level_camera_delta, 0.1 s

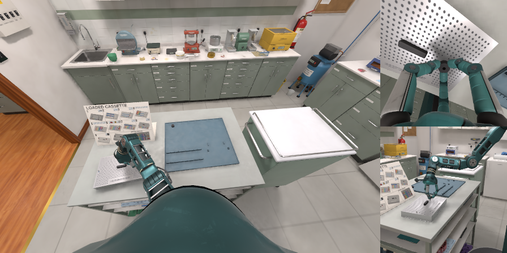R -362 760 323, 0 100 -1, 98 0 21, 18, tips 0 -16 152, 16 9 152, -15 9 152. Base. Camera 828, 0 78 63, 100 0 0

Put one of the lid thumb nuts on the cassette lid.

R500504500500500500485t500514493i480489488m518489489
